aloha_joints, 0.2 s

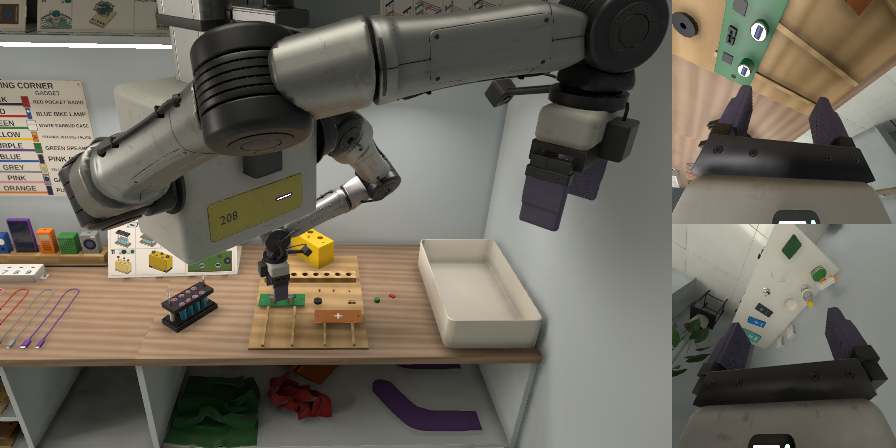R joints 122 0 -104 54 -57 98 -128, 579 31 723, 0 0 -100, 0 100 0, 94. L joints -21 54 -104 116 -34 -70 -1, -186 252 111, -1 0 -100, 92 -40 -1, 71. Torso joints 586. Base. Camera 735 -486 944, -60 64 -47, 72 69 2
[-0.370, 0.943, -1.810, 2.028, -0.593, -1.225, -0.020, 0.76, 2.124, 0.006, -1.818, 0.951, -0.986, 1.709, -2.226, 1.00, 0.586, 0.000, 0.000, 0.000]

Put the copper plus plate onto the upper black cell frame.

[-0.267, 1.041, -1.820, 2.054, -0.537, -1.131, -0.133, 0.76, 2.123, 0.008, -1.819, 0.954, -0.987, 1.707, -2.224, 1.00, 0.587, 0.000, 0.000, 0.000]
